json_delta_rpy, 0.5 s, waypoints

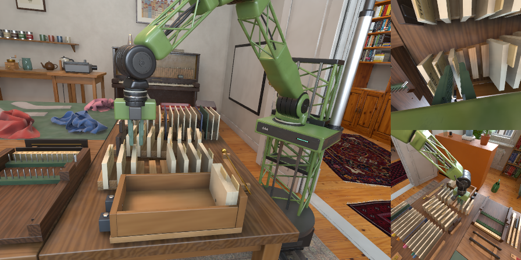R 958 -59 87, 0 0 -100, -87 49 0, 16. Base. Camera 1241 493 346, -65 -69 -31, -74 67 7

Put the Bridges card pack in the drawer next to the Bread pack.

{"arm": {"position": {"x": 0.1, "y": -0.1, "z": -6.6}, "rotation": {"roll": 0.1, "pitch": 0.0, "yaw": -0.1}, "grip": 0.00}}
